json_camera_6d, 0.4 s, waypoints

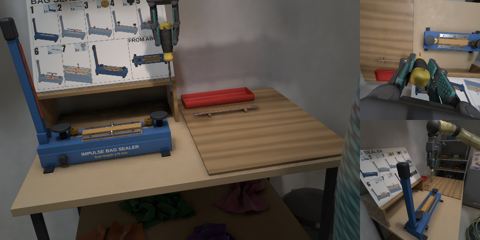R -35 -217 881, 7 91 41, -99 3 10, 31. Base. Camera 435, -7 -92 -40
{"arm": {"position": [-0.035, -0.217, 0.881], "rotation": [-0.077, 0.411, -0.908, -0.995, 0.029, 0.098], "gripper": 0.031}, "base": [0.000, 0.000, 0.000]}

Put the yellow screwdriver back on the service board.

{"arm": {"position": [0.055, -0.239, 0.915], "rotation": [-0.799, 0.306, -0.518, -0.597, -0.294, 0.747], "gripper": 0.000}, "base": [0.000, 0.000, 0.001]}
